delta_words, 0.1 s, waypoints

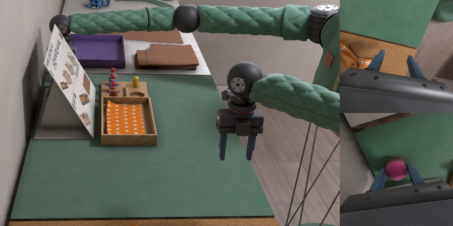R -382 864 2120, 0 100 0, 99 -1 10, 54. L 211 710 1270, 0 100 0, 99 0 11, 59. Camera 891, 3 43 90, 100 -6 0

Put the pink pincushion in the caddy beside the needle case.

R up 2 ccw 1 tipleft 1 close 7 L right 0 tipaway 0
